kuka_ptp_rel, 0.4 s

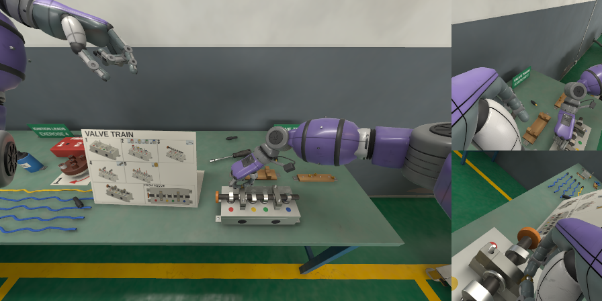R joints 96 38 -107 89 124 -48 -70, 432 -57 108, -1 3 -100, -20 98 4, 0, tips 18 36 106, 19 56 108, 7 45 62, -10 42 56. L joints 90 41 -20 73 102 -111 13, 461 224 488, -40 -49 -77, -77 64 0, 25, tips 15 -19 125, 15 -75 125, 6 -43 74, -10 -40 66. Torso joints 514. Base. Head 0 42. Camera 116 0 576, 74 0 -67, 0 -100 0

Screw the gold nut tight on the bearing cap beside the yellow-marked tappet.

R: PTP_REL {A1 8.40, A2 1.84, A3 -12.68, A4 10.06, A5 -12.89, A6 18.99, A7 29.70}
R: GRIP(0.1)
L: PTP_REL {A1 -0.08, A2 0.00, A3 0.00, A4 0.05, A5 0.00, A6 0.03, A7 0.01}
L: GRIP(24.9)
